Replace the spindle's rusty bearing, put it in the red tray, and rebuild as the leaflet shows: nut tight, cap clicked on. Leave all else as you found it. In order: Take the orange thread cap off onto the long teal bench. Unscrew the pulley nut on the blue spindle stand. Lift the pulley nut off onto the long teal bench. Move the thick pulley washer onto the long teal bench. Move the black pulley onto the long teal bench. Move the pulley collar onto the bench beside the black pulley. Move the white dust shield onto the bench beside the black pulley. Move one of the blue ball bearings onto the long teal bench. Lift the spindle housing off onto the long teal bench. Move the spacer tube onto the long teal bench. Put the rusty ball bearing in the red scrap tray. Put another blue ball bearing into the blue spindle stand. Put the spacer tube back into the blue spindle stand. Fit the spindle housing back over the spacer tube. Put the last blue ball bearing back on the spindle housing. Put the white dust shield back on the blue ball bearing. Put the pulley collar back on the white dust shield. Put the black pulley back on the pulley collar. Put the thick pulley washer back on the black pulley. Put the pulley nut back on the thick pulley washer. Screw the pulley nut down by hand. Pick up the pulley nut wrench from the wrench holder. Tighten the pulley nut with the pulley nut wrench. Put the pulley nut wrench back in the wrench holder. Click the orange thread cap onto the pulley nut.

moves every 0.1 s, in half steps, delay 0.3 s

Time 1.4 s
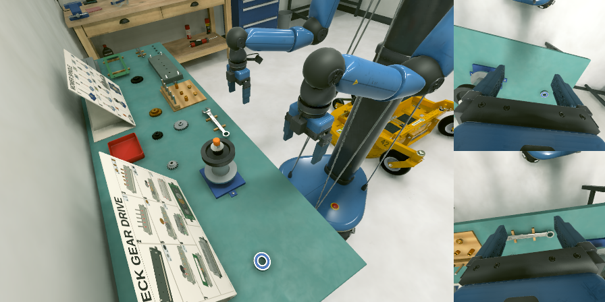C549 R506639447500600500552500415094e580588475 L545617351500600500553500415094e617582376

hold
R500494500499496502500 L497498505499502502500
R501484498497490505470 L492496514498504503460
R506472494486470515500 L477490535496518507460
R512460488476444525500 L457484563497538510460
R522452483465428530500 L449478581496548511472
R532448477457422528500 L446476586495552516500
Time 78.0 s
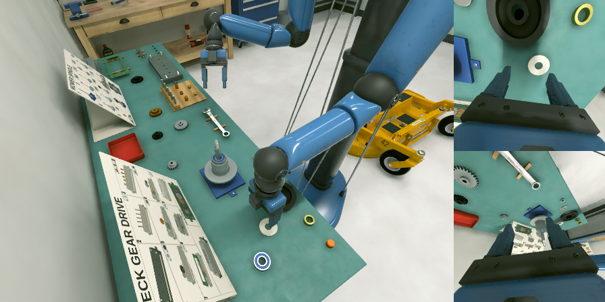C549 R482619436495582443600500491064e563589474 L516650326499600499549500413072e586584365

L450408563501518498500
L447412568501520498500
L444418574502520501500
L442434577502518501500
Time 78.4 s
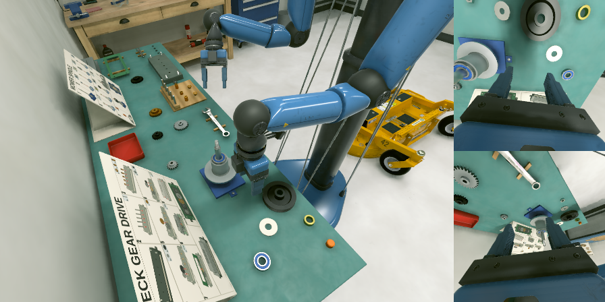C549 R482619436495582443600500491064e563589474 L506629340500600499537499407064e580583368

L442458577501516498500
L447496568501514498500
L456532558500514500500
L469570540502514501500
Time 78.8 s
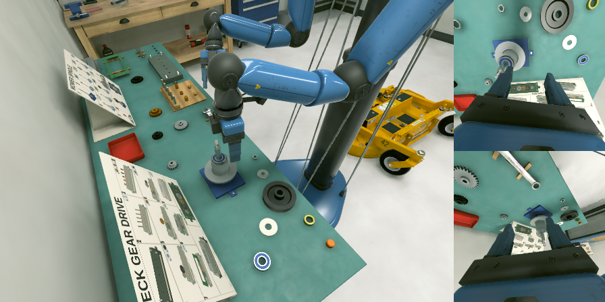C549 R482619436495582443600500491064e563589474 L494615356500600499523499403064e569578371

L480594525502514501500
L491598515502510501500
L496584507501506503500
L500556500
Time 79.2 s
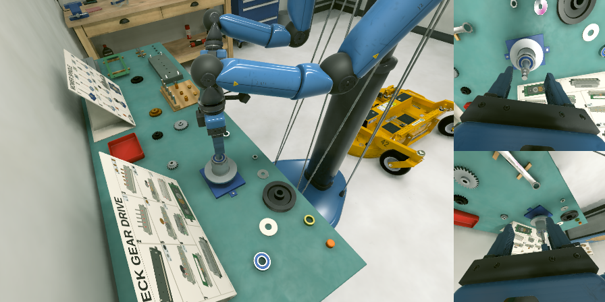C549 R482619436495582443600500491064e563589474 L486628366501600500513500401064e565576375

L501530498499500502460
L501512498500500500460
L500502500500500500460
hold
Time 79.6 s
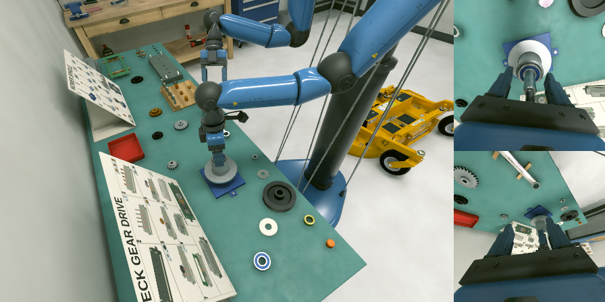C549 R482619436495582443600500491064e563589474 L485641367500600500510500401064e565576375

L500500500500500500460
L502500501500500500490
L502500501500500500490
L500500500500500500490
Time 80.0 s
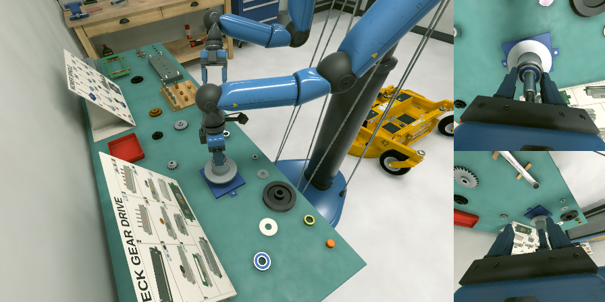C549 R482619436495582443600500491064e563589474 L485642367500600500510500401046e565576375

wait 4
L500492500
L500478500
L500450500
L500422500
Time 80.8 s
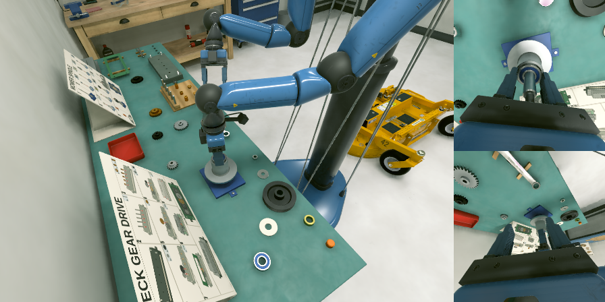C549 R482619436495582443600500491064e563589474 L485641367500600500510500401046e565576375

L500404500
L501396498500500500500
L506396490499496506500
L512404477499490513500
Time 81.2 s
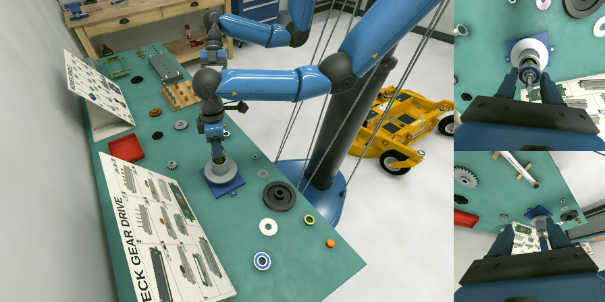C549 R482619436495582443600500491064e563589474 L485626367500600500510500401046e565576375

L526430457499486518500
L542462439498482515500
L556498422499480506500
L564528413500478496500
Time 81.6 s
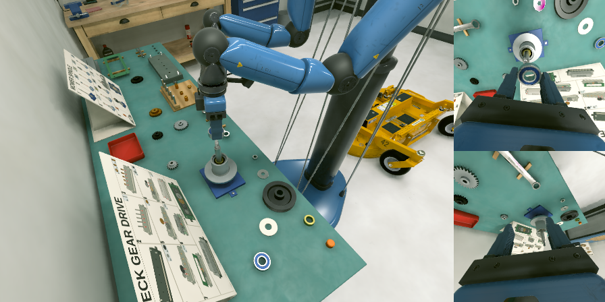C549 R482619436495582443600500491064e563589474 L488606362490600499516500401046e568577373

L565548411503476488500
L563558414505476484500
L563566419504476486500
L561572422502476489500
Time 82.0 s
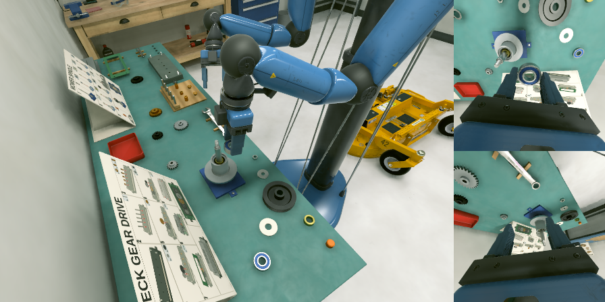C549 R482619436495582443600500491064e563589474 L502611343492600498533501406046e577581368

L558574423500476496500
L557576425500476500500
L554580425500476500500
L553582427498476499500
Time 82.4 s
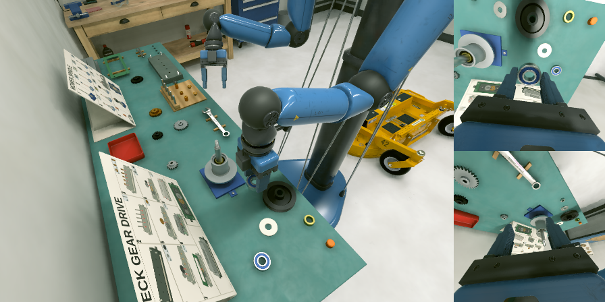C549 R482619436495582443600500491064e563589474 L515627325500600500550500413046e583583364

L551584430497476501500
L549586431497476501500
L546586435500478500500
L542582441500484500500
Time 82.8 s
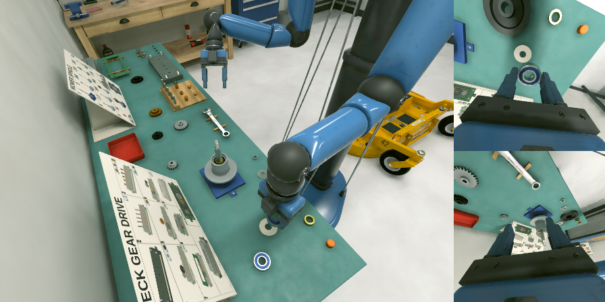C549 R482619436495582443600500491064e563589474 L527645309500600500565500424046e588584360

L529568457497490501500
L517550475
L506528490
L501514498
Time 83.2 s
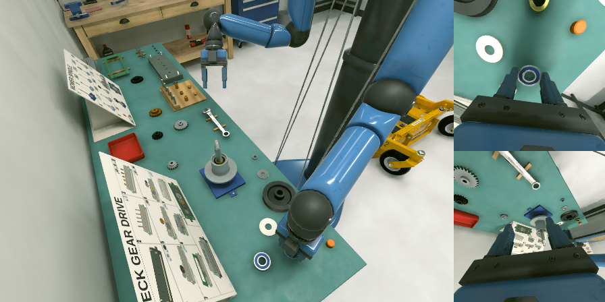C549 R482619436495582443600500491064e563589474 L536663297500600501574500433046e587582353

L497504501
hold
hold
hold
